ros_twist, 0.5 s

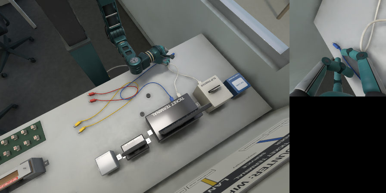R 273 -247 51, 69 12 -71, -70 -13 -70, 27, tips 0 30 107, 16 9 152, -15 9 153. Base. Camera -76 -677 798, 15 34 -93, 87 -50 -5

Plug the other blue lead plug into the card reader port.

twist: {linear: {x: 0.051, y: 0.007, z: -0.051}, angular: {x: 0.01, y: -0.01, z: 0.11}}
gripper: {position: 0.028}
thumb: {thumb_x: 0.000, thumb_y: 0.000, thumb_z: 0.000}
index: {index_x: 0.000, index_y: 0.000, index_z: 0.000}
middle: {middle_x: 0.000, middle_y: 0.000, middle_z: 0.000}
cmd_vel: {linear: {x: 0.000, y: 0.000}, angular: {z: 0.000}}
